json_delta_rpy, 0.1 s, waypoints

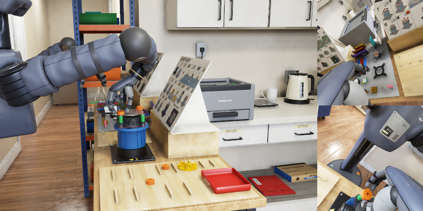R 423 -103 195, -4 1 -100, -93 36 4, 30, tips 15 25 124, 24 69 126, 6 69 125, -10 41 62, -22 40 56. L 471 305 240, 0 0 -100, -100 0 0, 96, tips 15 12 123, 21 -106 124, 4 -106 125, -13 -107 122, -28 -104 102. Base. Camera -62 -1149 446, 52 83 -20, 85 -53 -1

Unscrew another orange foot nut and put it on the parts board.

{"right": {"position": {"x": 0.7, "y": -1.5, "z": -0.1}, "rotation": {"roll": 0.6, "pitch": -0.3, "yaw": -28.5}, "thumb": {"thumb_x": 0.1, "thumb_y": -0.1, "thumb_z": 0.0}, "index": {"index_x": 0.0, "index_y": 0.1, "index_z": 0.0}, "middle": {"middle_x": 0.0, "middle_y": -0.7, "middle_z": -0.1}, "ring": {"ring_x": 0.0, "ring_y": 0.4, "ring_z": 2.1}, "little": {"little_x": 0.0, "little_y": 0.0, "little_z": 2.0}}, "left": {"position": {"x": 0.2, "y": -1.3, "z": -0.4}, "rotation": {"roll": 0.1, "pitch": 0.0, "yaw": 0.0}}, "base": {"forward": 0.0, "left": 0.1, "turn_left": 0.0}}
